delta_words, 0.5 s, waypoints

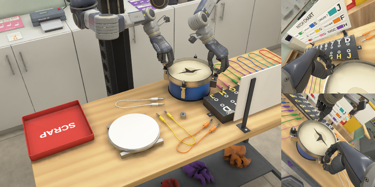R 76 733 1213, 0 100 1, 59 0 -80, 29, tips 15 25 124, 23 70 125, 6 69 125, -10 40 66, -21 39 59. L 303 733 1127, 0 100 0, -81 0 59, 19, tips 15 -31 124, 24 -64 125, 6 -65 125, -10 -43 55, -22 -42 51. Base. Camera 866, -4 60 80, 100 6 0

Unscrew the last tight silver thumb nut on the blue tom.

R up 1 away 1 tipnear 1 cw 27 close 1t500500500i500500500m500500500r500500500l500500499 L right 1 ccw 28 close 15t502485496i499509498m500509497r500500500l500500500 B500500500
